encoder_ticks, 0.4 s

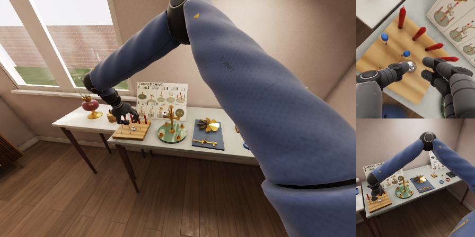R joints 122 -11 -124 85 -61 11 -108, 835 227 901, 41 -11 -91, 34 -90 26, 25, tips 0 -24 176, 15 23 178, -15 23 178. Torso joints 541. Base. Head -7 34. Camera 144 -12 1375, 82 -10 -57, -12 -99 0
3437,1918,637,3019,1350,2173,817,25,0,-24,176,15,23,178,-15,23,178,541,0,0,2048,1967,2439

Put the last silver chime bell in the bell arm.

3395,1925,653,3014,1326,2127,809,24,0,-25,176,15,22,178,-15,24,178,542,0,0,2048,1967,2439
